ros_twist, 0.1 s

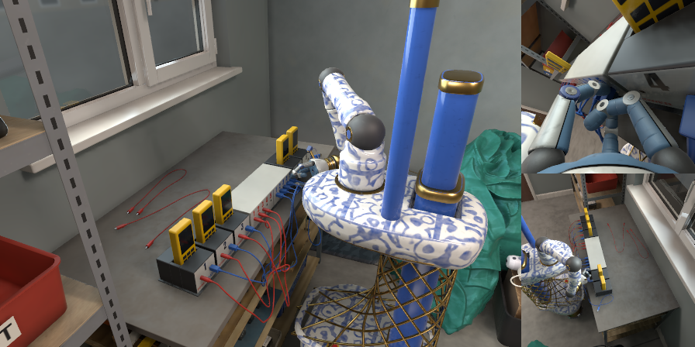R 344 -121 812, 68 71 -16, 6 -27 -96, 13, tips 0 -5 140, -18 -10 95, -9 15 148. Base. Camera -142 1044 1501, 42 -78 -47, -89 -46 -4

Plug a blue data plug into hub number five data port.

twist: {linear: {x: 0.010, y: -0.002, z: 0.001}, angular: {x: 0.00, y: 0.00, z: 0.00}}
gripper: {position: 0.011}
thumb: {thumb_x: 0.000, thumb_y: 0.000, thumb_z: 0.000}
index: {index_x: 0.000, index_y: 0.000, index_z: 0.000}
middle: {middle_x: 0.000, middle_y: 0.000, middle_z: 0.000}
cmd_vel: {linear: {x: 0.000, y: 0.000}, angular: {z: 0.00}}
